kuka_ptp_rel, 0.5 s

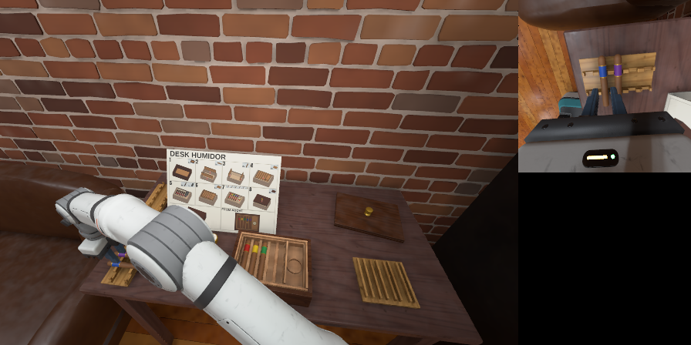R joints -77 58 55 0 68 -23, 221 694 85, 0 -1 -100, 98 18 0, 22. Torso joints 445. Base. Camera 5 175 707, 74 22 -64, 29 -96 0

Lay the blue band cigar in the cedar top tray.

PTP_REL {A1 -0.01, A2 0.70, A3 -0.15, A4 0.00, A5 -0.53, A6 0.01}
